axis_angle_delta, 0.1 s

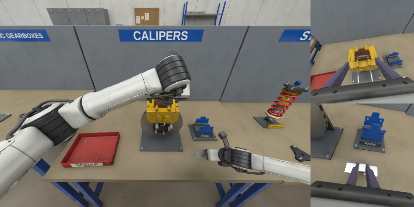R 520 -317 772, 60 -2 -80, -4 -100 0, 24. L 569 -54 1096, 71 -2 -71, -3 -100 0, 100. Base. Camera 158 -3 1365, 82 -3 -57, -3 -100 0

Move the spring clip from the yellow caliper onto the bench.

right position: 0.0 0.0 0.0; rotation: -0.43 -0.03 -0.90 0.1; gripper: 0.0
left position: 0.2 0.0 -0.2; rotation: -0.37 0.29 -0.88 0.1
